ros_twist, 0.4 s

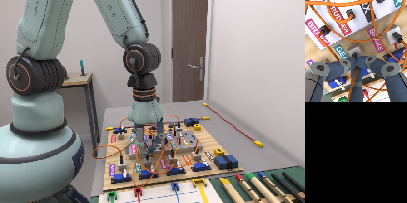R 284 -171 62, 0 -1 -100, 52 -86 0, 1, tips 0 -8 146, 8 5 147, -8 6 147. Base. Camera 227 -670 367, 15 94 -31, 99 -17 -4

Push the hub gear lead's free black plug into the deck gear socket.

twist: {linear: {x: -0.003, y: 0.002, z: -0.006}, angular: {x: 0.01, y: -0.01, z: 0.22}}
gripper: {position: 0.000}
thumb: {thumb_x: 0.000, thumb_y: -0.005, thumb_z: 0.006}
index: {index_x: 0.000, index_y: 0.000, index_z: 0.000}
middle: {middle_x: 0.008, middle_y: -0.013, middle_z: -0.002}
cmd_vel: {linear: {x: 0.000, y: 0.000}, angular: {z: 0.000}}
